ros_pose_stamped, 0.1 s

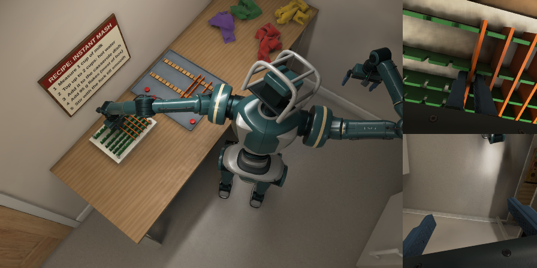R 313 -364 1161, 0 0 -100, 0 100 0, 110. L -50 749 850, 0 -1 -100, 92 -38 0, 14. Base. Camera -610 72 2379, 38 14 -91, 27 -96 -3
right_pose: {position: {x: 0.3131, y: -0.3644, z: 1.1606}, orientation: {x: 0.000, y: -1.000, z: 0.000, w: 0.000}}
right_gripper: {position: 0.1100}
left_pose: {position: {x: -0.0503, y: 0.7494, z: 0.8498}, orientation: {x: 0.831, y: 0.556, z: -0.003, w: 0.002}}
left_gripper: {position: 0.0137}
base: {forward: 0.0000, left: 0.0000, turn_left: 0.000}

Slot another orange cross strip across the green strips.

right_pose: {position: {x: 0.3132, y: -0.3644, z: 1.1608}, orientation: {x: 0.000, y: -1.000, z: 0.000, w: 0.000}}
left_pose: {position: {x: -0.0503, y: 0.7493, z: 0.8528}, orientation: {x: 0.831, y: 0.556, z: -0.002, w: 0.002}}
base: {forward: -0.0001, left: 0.0000, turn_left: 0.000}
